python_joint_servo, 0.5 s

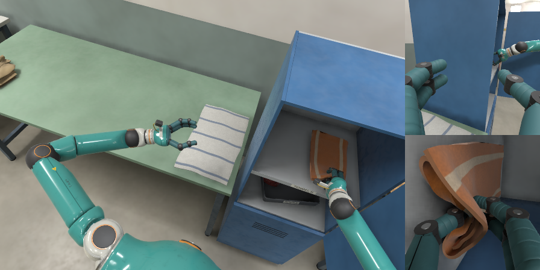R joints 118 111 -95 115 -126 37 -119, 605 -445 1058, 87 -6 -49, 49 -4 87, 0, tips 0 -9 146, 12 8 146, -12 7 147. L joints 111 93 -95 116 -127 -36 -46, 526 121 1148, 35 -92 16, -94 -35 0, 69, tips 0 44 146, 12 -43 146, -12 -43 146. Torso joints 410. Base. Camera -55 -41 1911, 61 13 -79, 31 -95 9
right.servo_j([2.054, 1.931, -1.665, 2.013, -2.202, 0.649, -2.081])
right.gripper.move(0.000)
right.move_thumb(0.000, -0.009, 0.146)
right.move_index(0.012, 0.008, 0.146)
right.move_middle(-0.012, 0.007, 0.147)
left.servo_j([1.941, 1.627, -1.658, 2.020, -2.215, -0.629, -0.809])
left.gripper.move(0.069)
left.move_thumb(0.000, 0.044, 0.146)
left.move_index(0.012, -0.043, 0.146)
left.move_middle(-0.012, -0.043, 0.146)
torso.move(0.410)
base.move(0.000, 0.000, 0.000)

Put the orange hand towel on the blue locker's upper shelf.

right.servo_j([2.047, 1.951, -1.665, 2.034, -2.195, 0.644, -2.085])
right.move_thumb(0.000, 0.021, 0.126)
right.move_index(0.012, -0.016, 0.134)
right.move_middle(-0.012, -0.017, 0.133)
left.servo_j([1.941, 1.627, -1.658, 2.021, -2.214, -0.628, -0.809])
left.gripper.move(0.070)
